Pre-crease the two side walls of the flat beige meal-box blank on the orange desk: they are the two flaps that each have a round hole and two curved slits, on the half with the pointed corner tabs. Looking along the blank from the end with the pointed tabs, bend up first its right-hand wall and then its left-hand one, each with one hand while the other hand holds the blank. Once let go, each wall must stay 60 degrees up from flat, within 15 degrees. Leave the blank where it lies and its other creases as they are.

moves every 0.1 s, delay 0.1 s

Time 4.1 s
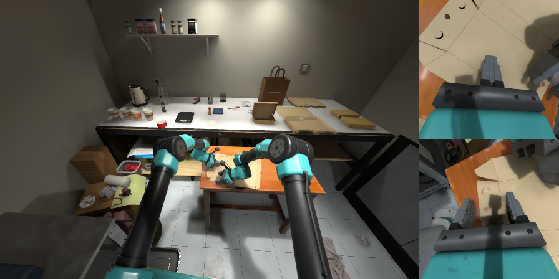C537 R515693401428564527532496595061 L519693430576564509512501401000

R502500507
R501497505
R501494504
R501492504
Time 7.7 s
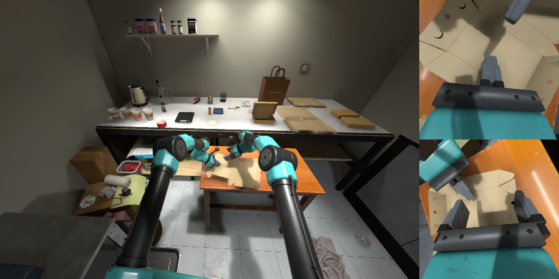C537 R532678444427565523532502595090 L519693430576564510512501401000

R497520517
R497522509
R499524503500500500500
R500521499
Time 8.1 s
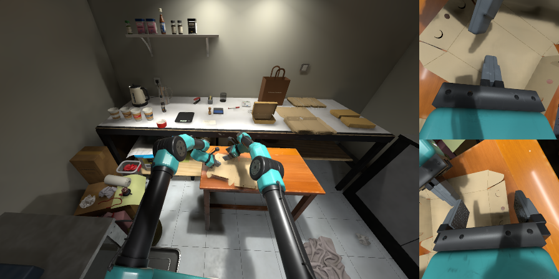C537 R531686450427564523532503595090 L519693430576564510512501401000

R499518497
R498509495
R497503492
R498496492
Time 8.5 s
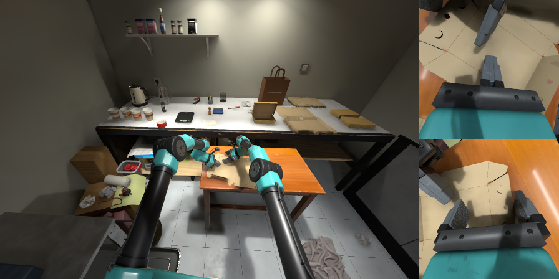C537 R531692448427564523532503595090 L519693430576564510512501401000

R498494493
R497493493
R497493492
R496493490
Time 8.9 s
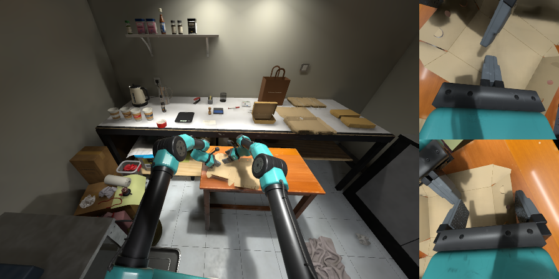C537 R530689446427564524532502595091 L519693430576564509512501401000

R495494488
R496495489
R497497491
R498498493
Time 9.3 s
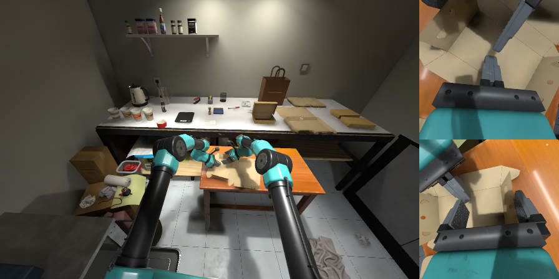C537 R529686441427564523532502595090 L519693430576564509512501401000

hold
R501499505
R503498511
R504495512
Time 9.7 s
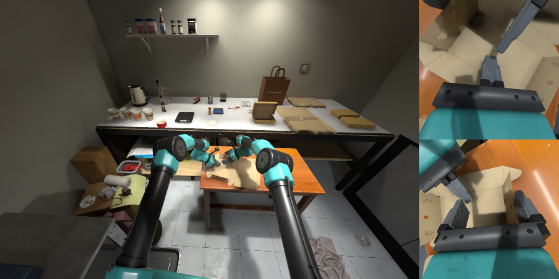C537 R529686441427564523532503595090 L519693430576564509512501401000

R504493511
R502494508
R501496504
R500498501
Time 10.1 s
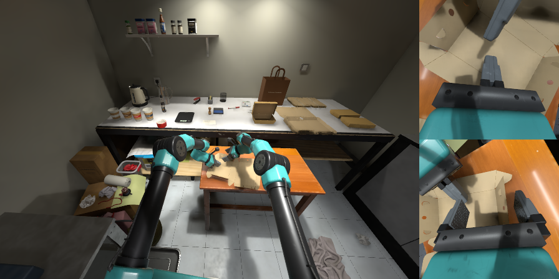C537 R530683445427564523532503595090 L519693430576564510512501401000

hold
hold
hold
R500492500500500501500 L501500498
R500483500 L501490498499501500540
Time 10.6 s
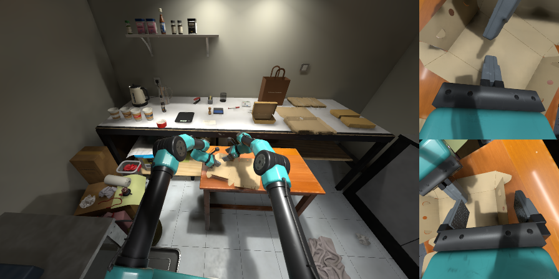C537 R530683445427564523532503595090 L519693430576564510512501401000

R501474500501500502500 L500475500499501500540
R502469499501501502500 L496464501500500501540
R508466494501501502500 L489460499500500500540
R515467487500500502500 L481460498500500500540
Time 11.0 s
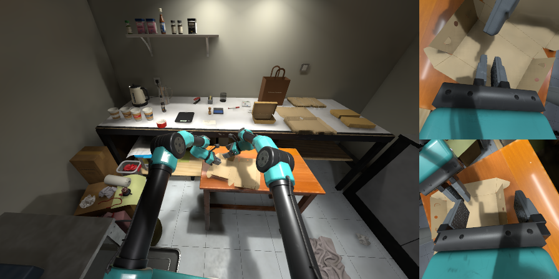C537 R530672445425562524533503594090 L518683430576564508511500401016

R523475482500500503500 L474464497500501500540
R526480479501500503500 L470467497500501500540
R525486480501500502500 L471473497500500500536
R522489482500500502500 L476478498500500500500
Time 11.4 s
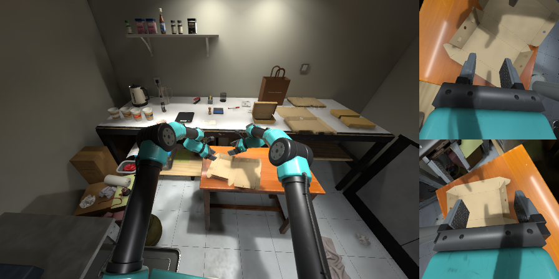C537 R539661438423559525533503594090 L507667429576564508510500401052

R516492487500500501500 L483484498
R510495492500500501500 L489490499
R504498496 L494495500
L498498500
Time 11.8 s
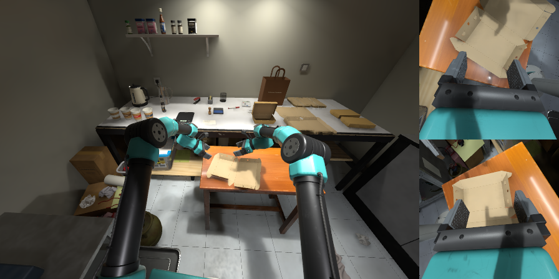C537 R546657432422557526533503594090 L499660428576564508510500401079

R500500500
hold
hold
hold
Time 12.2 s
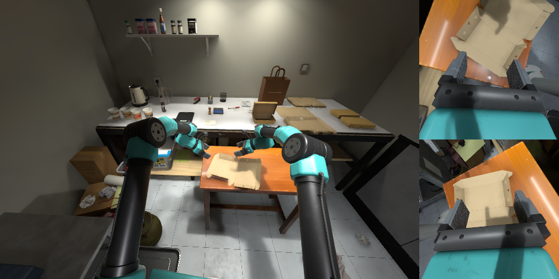C537 R547657431422557526533503594090 L499659428576564508510500401079

hold
hold
hold
hold
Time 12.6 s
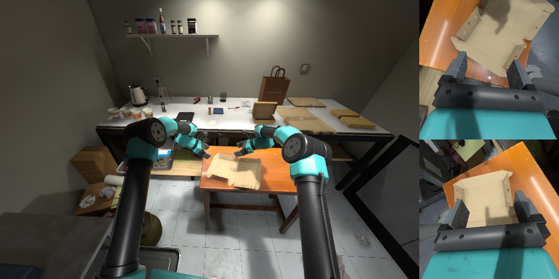C537 R547657431422557526533503594090 L499659428576564508510500401079

done
